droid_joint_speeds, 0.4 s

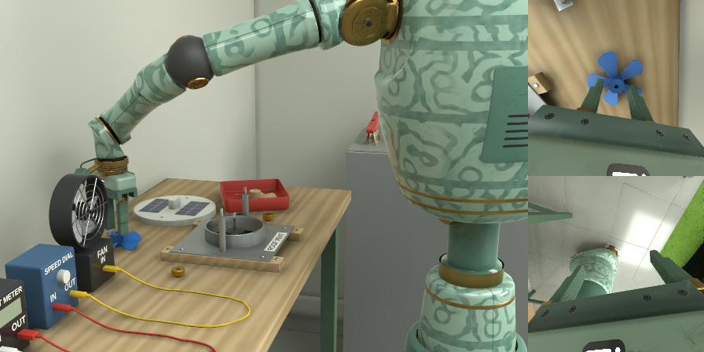R joints 7 -2 12 94 135 122 126, 373 -293 -9, 0 0 -100, 0 -100 0, 110. L joints 26 75 -57 53 117 -66 -74, 285 684 43, 0 0 -100, 88 47 0, 42. Torso joints 473. Base. Camera -1179 735 545, 93 -24 -27, -25 -97 -1

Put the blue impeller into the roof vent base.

[0.00, 0.01, -0.01, 0.02, -0.01, 0.02, -0.01, 0.00, 0.19, -0.07, -0.32, -0.14, 0.09, 0.12, 1.32, 0.62, -0.004, 0.000, 0.000, 0.000]
